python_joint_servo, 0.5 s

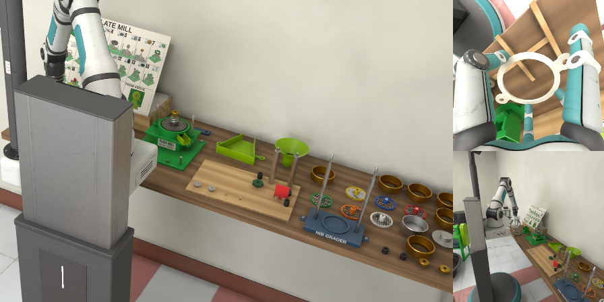R joints -50 35 108 0 36 51, 389 391 62, 0 0 -100, 100 -1 0, 106, tips 0 -63 146, 97 -32 142, 36 49 147, -35 48 147, -93 -30 143. Torso joints 703. Base. Camera -1106 -655 1119, 82 22 -53, 34 -93 13
arm.servo_j([-0.870, 0.614, 1.889, 0.000, 0.635, 0.883])
arm.gripper.move(0.106)
arm.move_thumb(0.000, -0.063, 0.146)
arm.move_index(0.097, -0.032, 0.142)
arm.move_middle(0.036, 0.049, 0.147)
arm.move_ring(-0.035, 0.048, 0.147)
arm.move_little(-0.093, -0.030, 0.143)
torso.move(0.703)
base.move(0.000, 0.000, 0.000)

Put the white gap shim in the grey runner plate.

arm.servo_j([-0.652, 0.418, 2.038, -0.003, 0.684, 0.669])
arm.gripper.move(0.091)
arm.move_thumb(0.000, -0.057, 0.146)
arm.move_index(0.096, -0.031, 0.142)
arm.move_middle(0.032, 0.043, 0.147)
arm.move_ring(-0.031, 0.043, 0.146)
arm.move_little(-0.092, -0.030, 0.143)
